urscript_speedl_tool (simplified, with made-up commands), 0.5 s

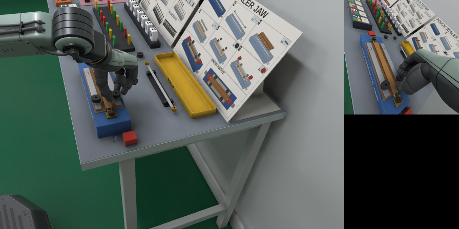R -120 482 600, -1 100 0, 50 0 86, 25, tips 20 34 148, 31 78 149, 8 79 150, -14 49 78. Base. Camera 1361, 5 68 73, 100 -7 0

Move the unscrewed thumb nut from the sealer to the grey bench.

speedl(in_tool([0.003, 0.001, -0.001, -0.01, 0.00, 1.13]), a=5)
rq_move(198)
set_thumb([0.000, 0.000, 0.000])
set_index([0.000, 0.000, 0.000])
set_middle([0.000, 0.000, 0.000])
set_ring([0.000, -0.001, 0.003])
set_base([0.000, 0.000, 0.000])
